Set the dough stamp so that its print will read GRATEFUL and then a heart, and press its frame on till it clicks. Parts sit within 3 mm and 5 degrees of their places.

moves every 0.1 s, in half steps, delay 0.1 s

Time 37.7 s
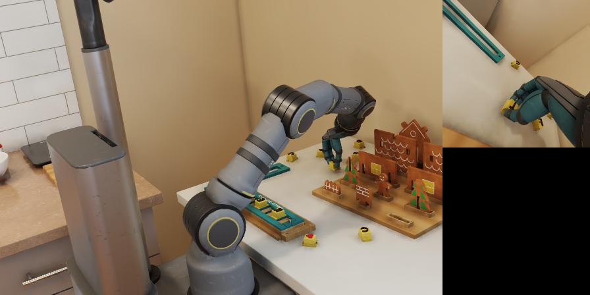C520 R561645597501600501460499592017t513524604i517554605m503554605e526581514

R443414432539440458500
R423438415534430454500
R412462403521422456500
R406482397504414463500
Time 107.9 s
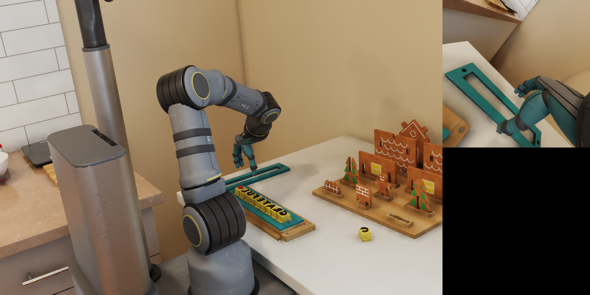C520 R502644599500600500452500588066t513500604i518579606m504579605e476566519

R500536500
R502536499
R503528498e504504512
R502520499t500503500i500498500m500497500
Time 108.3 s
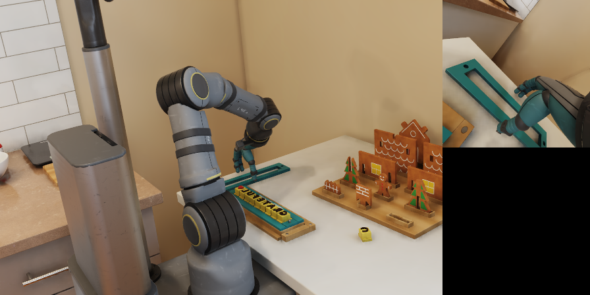C520 R502649599500600500452500588066t513500604i518579606m504579605e475567521

R502510499t500509500i500493500m500492500
Rt500513500i500489500m500488500
Ri500489500m500488500
Rt500501500i500501500m500495500
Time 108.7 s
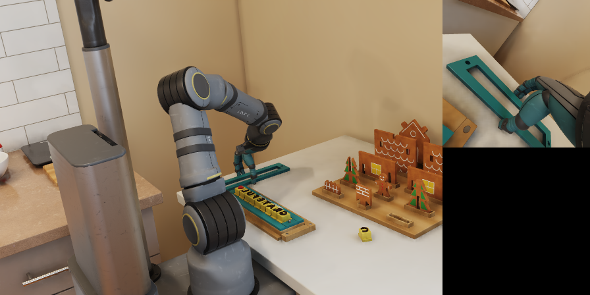C520 R502650599500600501452499588054t513507604i518572606m503573605e476567522

Rt501508500i500497500m500499500
Rt502524497i499487499m500494499
Rt503538490i499476495m500489497
Rt503540488i499474494m500486497
Rt504541486i500472493m500484496
